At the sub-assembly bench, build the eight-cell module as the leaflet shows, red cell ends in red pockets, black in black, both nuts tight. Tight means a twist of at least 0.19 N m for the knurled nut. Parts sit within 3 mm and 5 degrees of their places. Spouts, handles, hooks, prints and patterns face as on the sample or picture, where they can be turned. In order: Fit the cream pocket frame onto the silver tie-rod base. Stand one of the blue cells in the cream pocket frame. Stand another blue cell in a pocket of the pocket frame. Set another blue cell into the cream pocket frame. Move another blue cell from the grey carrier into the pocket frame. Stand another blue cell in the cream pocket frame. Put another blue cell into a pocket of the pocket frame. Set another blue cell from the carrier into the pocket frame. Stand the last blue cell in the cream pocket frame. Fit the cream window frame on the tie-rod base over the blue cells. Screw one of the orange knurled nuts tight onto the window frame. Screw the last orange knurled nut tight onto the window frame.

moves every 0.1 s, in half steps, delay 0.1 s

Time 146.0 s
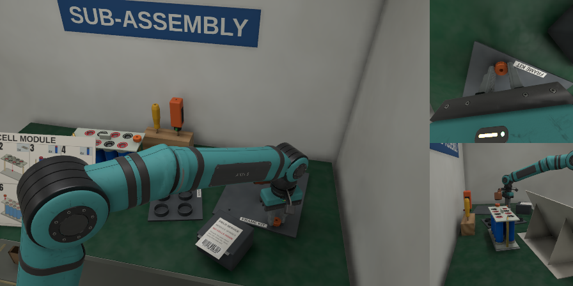C536 R551693420500600500404500472026

hold
hold
R496470499500496500500
R489444504500490500500
R465416514500480500500
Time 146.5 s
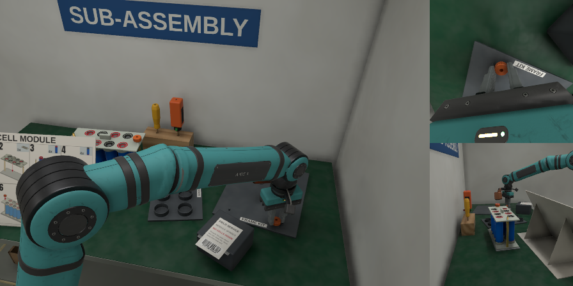C536 R550692420500600500404500471026

R435406526500470500500
R405412536500462500500
R388426544500458500500
R377438548500458500500
R374448551500458500500
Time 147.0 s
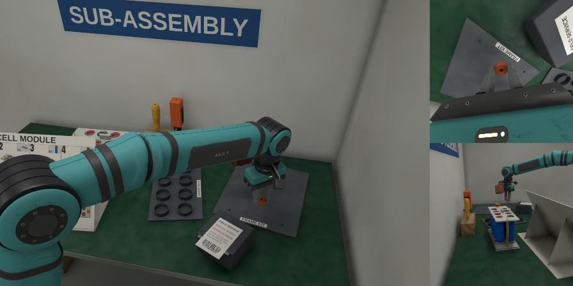C536 R536676426500600500413500450026

R370454552500458500500
R370456552501458502500
R367458551501458502500
R367458551501458502500
R367458551501458502500
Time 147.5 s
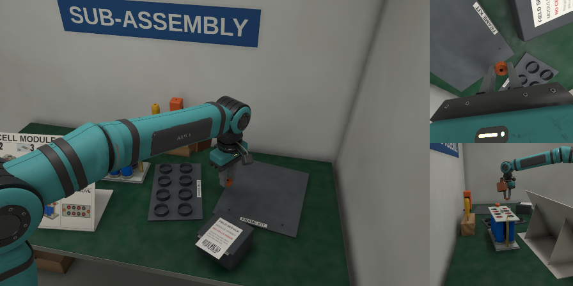C536 R510667437500600499431500427026

R367456551503456501500
R367456551501456502500
R367456551500456500500
R368456553500458500500
R370458552500458500500
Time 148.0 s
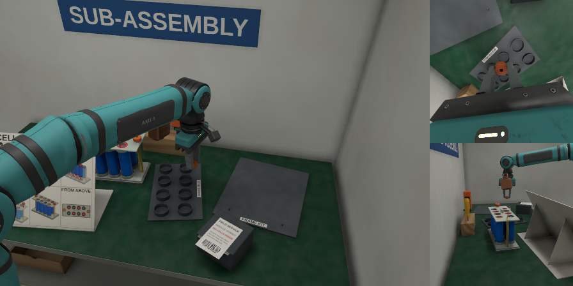C536 R484659447501600500456500410026

R369456550501458502500
R369458550501458502500
R367458549501458502500
R367460551501458502500
R367460549501458502500
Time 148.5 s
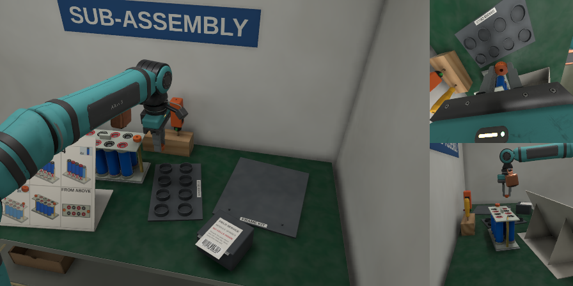C536 R458651457501600500484500401026

R367460549501458502500
R367462549501456502500
R367462549501456502500
R366462547501456502500
R366462547501458502500
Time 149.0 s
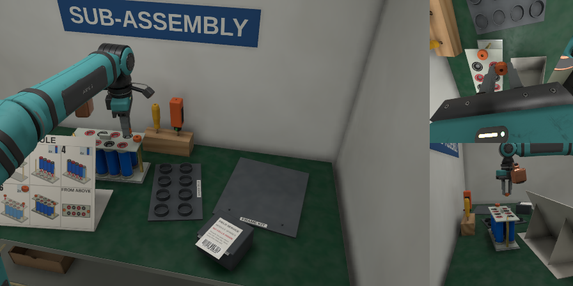C536 R432643467500600500514500401026

R366464547500458500500
R366466547500458500500
R365472545500458500500
R365480545501458502500
R365496544501458502500
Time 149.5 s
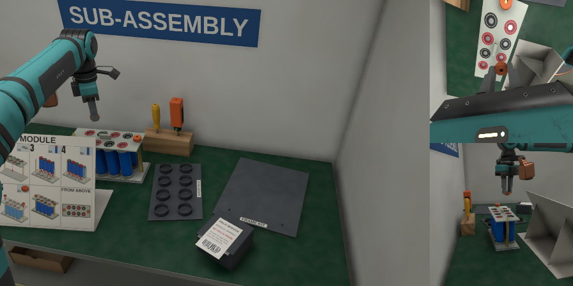C536 R405637477501600499542499409026

R373514543501458502500
R400540534501462502500
R432554523501468502500
R463548510501478502500
hold
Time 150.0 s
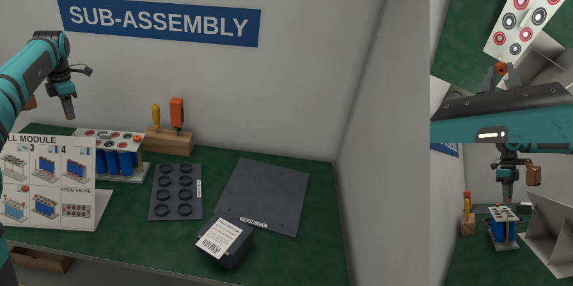C536 R383643484500600500565499424026

hold
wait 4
R503498497
R505498496
hold
R505496496
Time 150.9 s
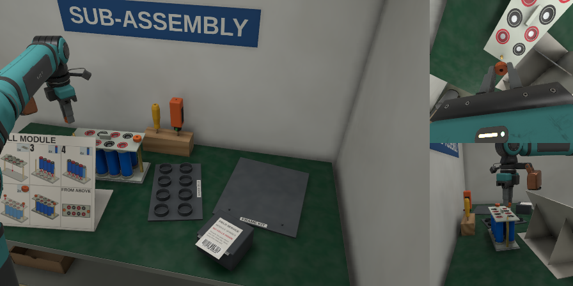C536 R382645484500600500567500426026

hold
hold
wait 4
R501522497
R501546497
R501560497
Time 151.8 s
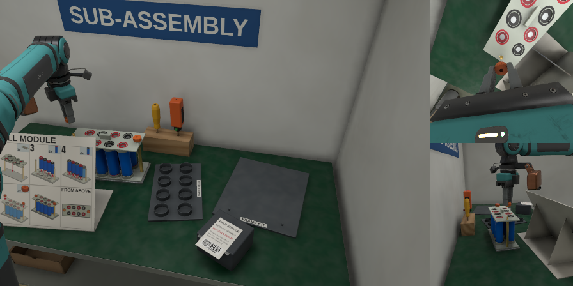C536 R383645484500600500567500426026

R501554497
R501540497
R501528497
R501522497
R501518497
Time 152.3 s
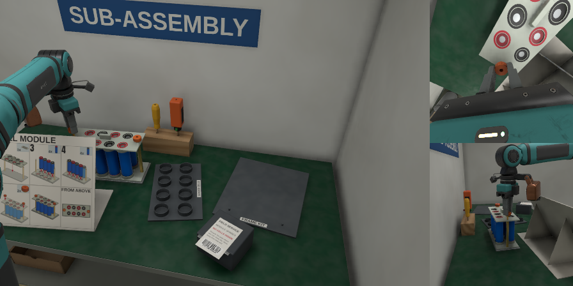C536 R383656484500600500567500426026

hold
hold
hold
R501502497500544500500
R501502497500588500500
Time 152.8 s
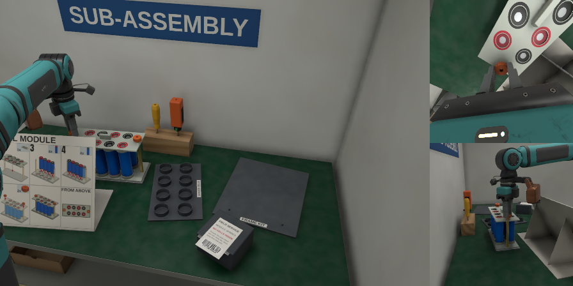C536 R382658484500600500567500426026

R501502497500626500500
R501502497500638500500
R501502497500642500500
R501502497500642500500
R501502497500642500500
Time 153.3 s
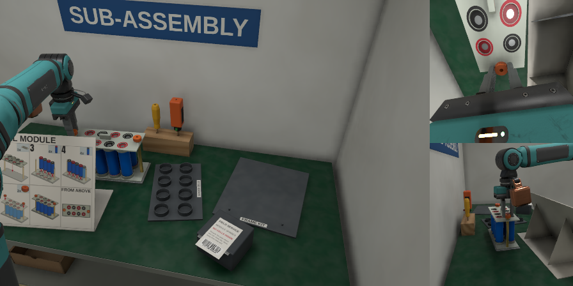C536 R382658484500600500489500401026

R501502497500642500500
R501502497500642500500
R501502497500644500500
R501502497500644500500
R501502497500644500500
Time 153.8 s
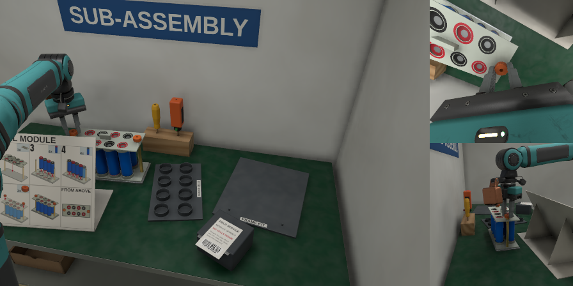C536 R382658484500600500411500454026

R501502497500642500500
R501502497500642500500
R501502497500642500500
R501502497499642503500
R501502497499642503500
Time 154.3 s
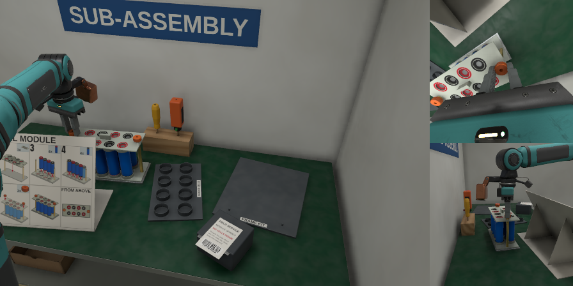C536 R382658484501600500412500548026

R501502497499642503500
R501502497500644500500
R501502497500644500500
R501502497500644500500
R501502497499642503500
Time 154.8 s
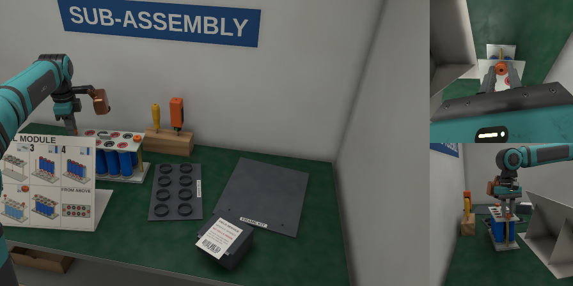C536 R382658484500600500492500600026

R501502497499642503500
R501502497499634503500
R501502497499598503500
R501502497499556503500
hold
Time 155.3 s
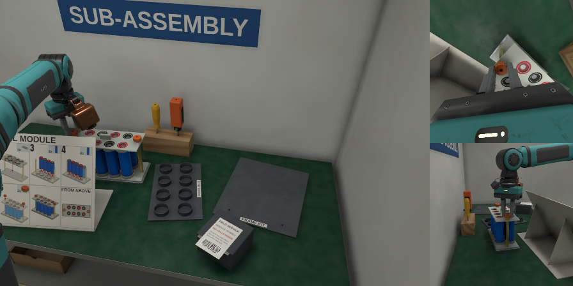C536 R382658484501600500571499570026

hold
hold
hold
R501502497501500502510
hold
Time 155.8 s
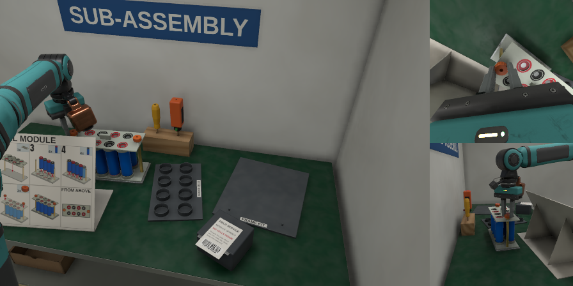C536 R382658484501600500575499567026

hold
hold
R501496497500478500500
R501496497500436500500
R501496497500394500500
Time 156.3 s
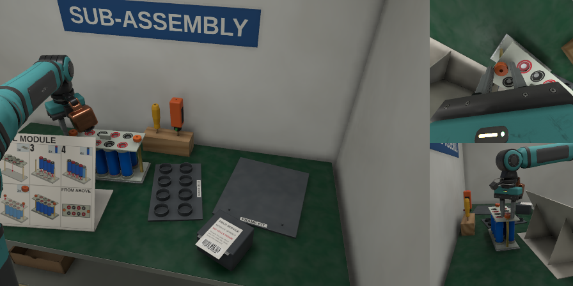C536 R383659484500600500571500570036

R501496497500370500500
R501496497502362499500
R501496497502360499500
R501496497502358499500
R501498497502358499500
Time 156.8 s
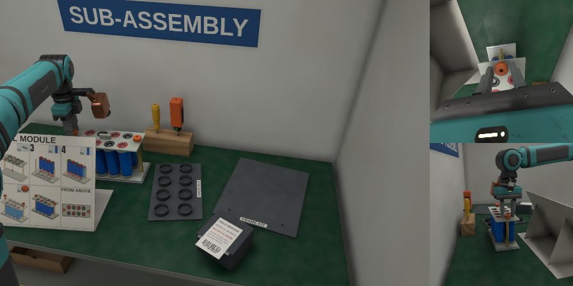C536 R383659484500600500490500600036

R501498497502358499500
R501498497502358499500
R501496497502358499500
R501496497502360499500
R501496497500360500500
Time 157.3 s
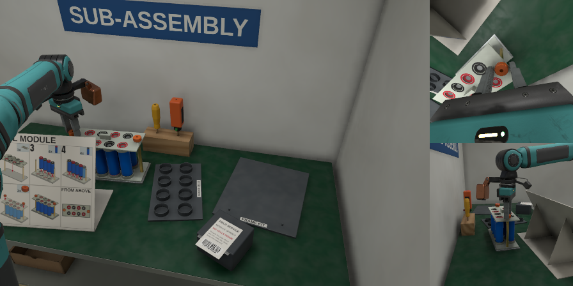C536 R383659484500600500412500547036

R501498497500360500500
R501498497500358500500
R501498497500358500500
R501496497501358502500
R501496497501358502500
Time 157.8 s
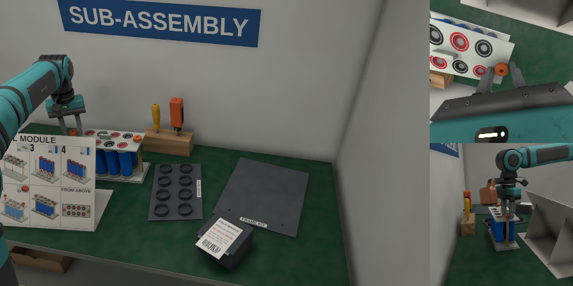C536 R383659484501600500412501452036

R501496497501360502500
R501498497502360499500
R501498497502360499500
R501498497502358499500
R502496499500358500500
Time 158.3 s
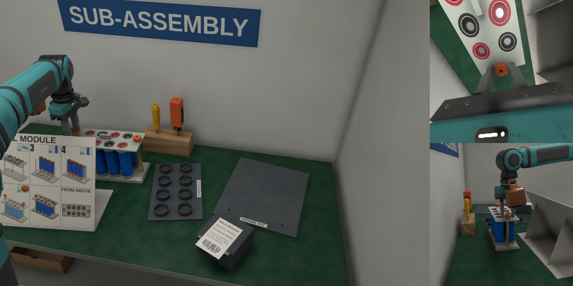C536 R382659484500600500491501400036

R502496499500358500500
R502498499500382500500
R501498497500424500500
hold
hold
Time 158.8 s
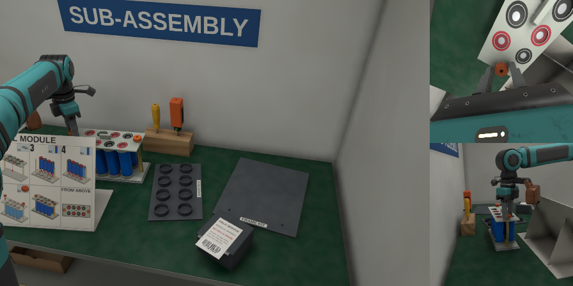C536 R383659484500600500565500424036

R501496497500498500465
hold
hold
hold
R501498497500524500500
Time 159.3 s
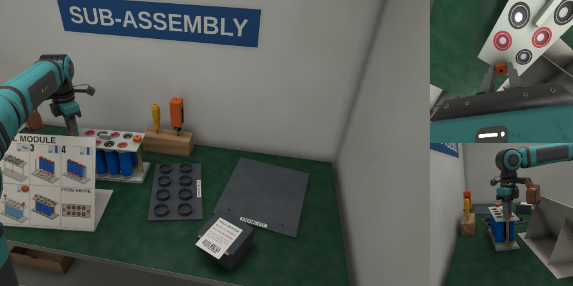C536 R383659484500600500567500426026

R501498497500566500500
R501498497500606500500
R501498497500630500500
R501498497500638500500
R501498497500640500500
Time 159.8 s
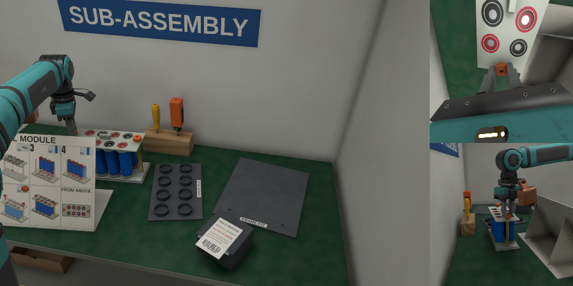C536 R383659484500600500518500402026

R501498497500642500500
R501498497498642501500
R501498497498642501500
R501498497499642503500
R501498497501640502500
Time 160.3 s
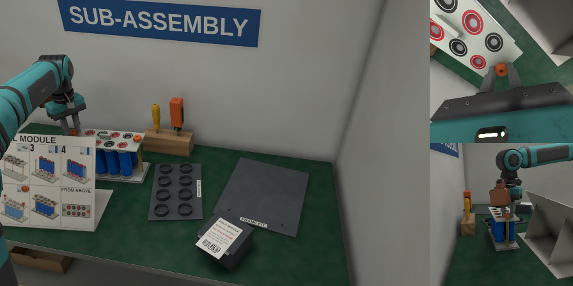C536 R383659484501600500428501430026

R502498499501640502500
R502498499501640502500
R502498499501642502500
R502498499501642502500
R502498499501642502500
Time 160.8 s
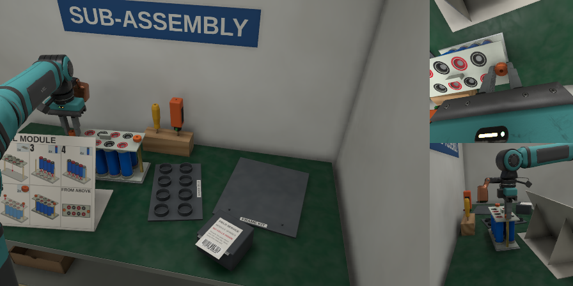C536 R382659484501600500402501521026

R502498499501642502500
R502498499501642502500
R502498499501642502500
R502498499501642502500
R502498499501640502500
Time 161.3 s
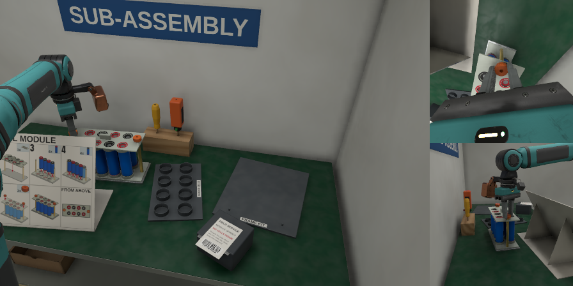C536 R382659484500600500464500593026

R502498499501640502500
R504498499500640500500
R503498497500642500500
R503498497500618500500
R503498497500576500500
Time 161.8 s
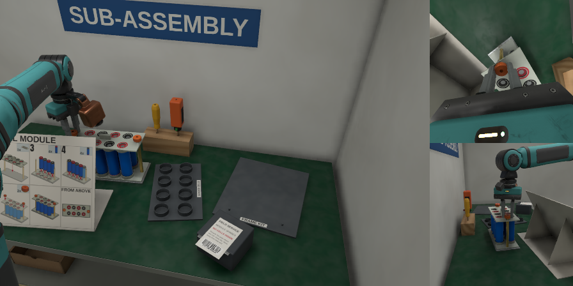C536 R382659484500600500557500582026

R503498497500536500500
hold
hold
hold
R503498497500498500510
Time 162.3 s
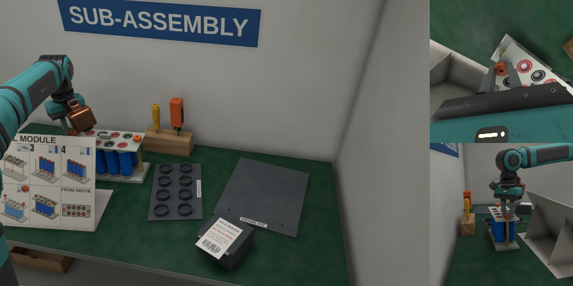C536 R382659484500600500575500566026

hold
hold
R499496498
R499496498500492500500
R499496498500456500500
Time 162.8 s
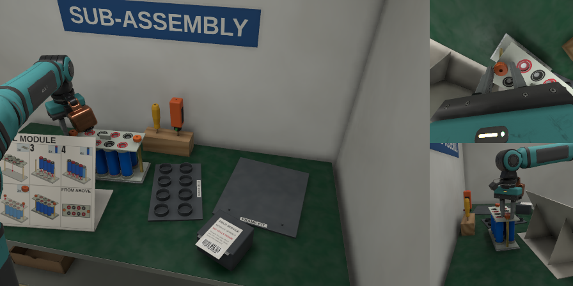C536 R383659484500600500575500566036

R501496497500414500500
R501498497503380501500
R501498497503364501500
R501498497502360499500
R501496497502358499500
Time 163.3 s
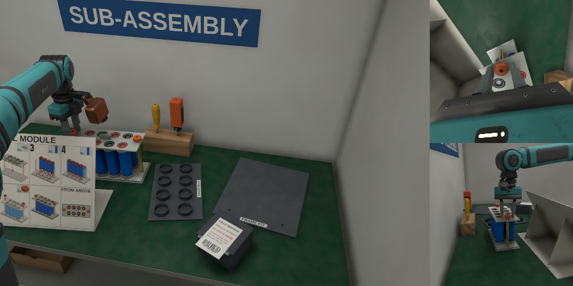C536 R382659484500600500519500598036

R501496497502358499500
R501496497500360500500
R501496497502360499500
R501498497502360499500
R501498497502358499500
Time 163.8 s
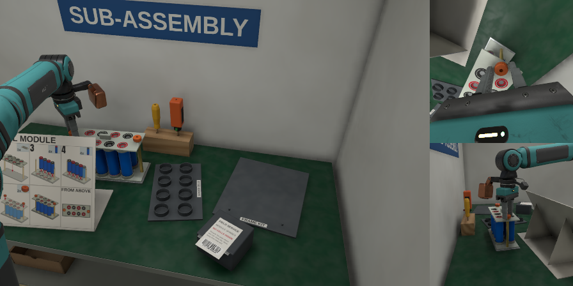C536 R382659484500600500429500571036

R501498497502358499500
R501496497500358500500
R501496497500358500500
R501496497500360500500
R501498497500360500500
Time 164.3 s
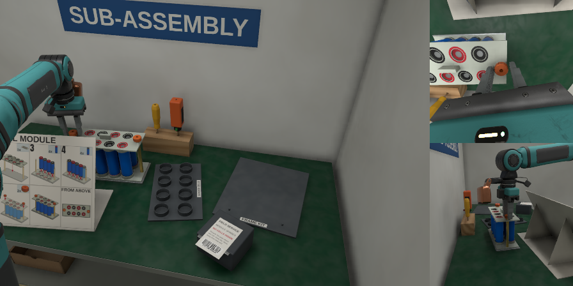C536 R382659484501600500402501480036

R501498497501360502500
R501498497501358502500
R501498497501358502500
R501496497502358499500
R501496497502358499500
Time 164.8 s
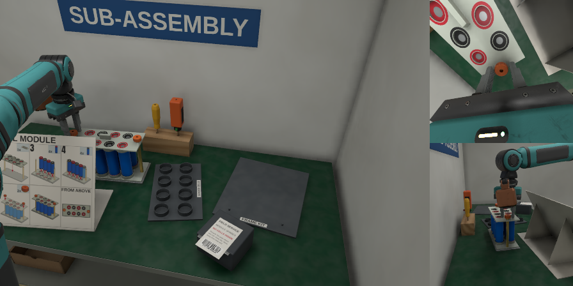C536 R382659484500600500462500407036

R501496497502358499500
R501498497500360500500
R502498499500366500500
R502498499499402498500
hold
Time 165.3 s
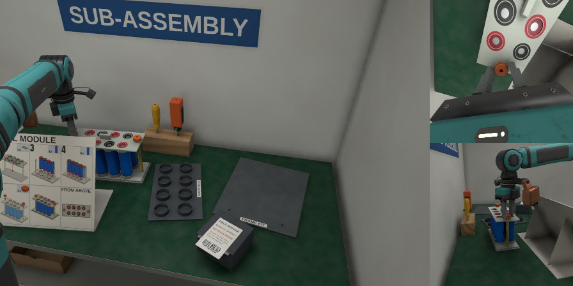C536 R382659484500600500555500416036

hold
R501496497500496500465
hold
hold
hold
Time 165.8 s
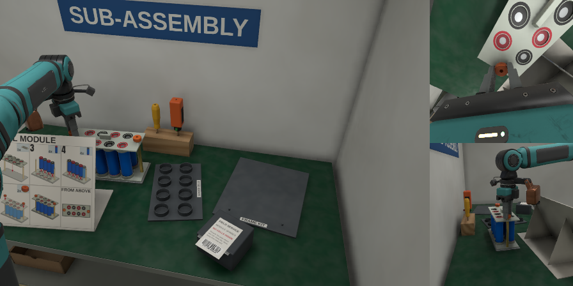C536 R383659484500600500567500426026

R501498497500508500500
R501498497500544500500
R501498497500586500500
R501498497501620502500
R501498497501636502500
R501498497501640502500
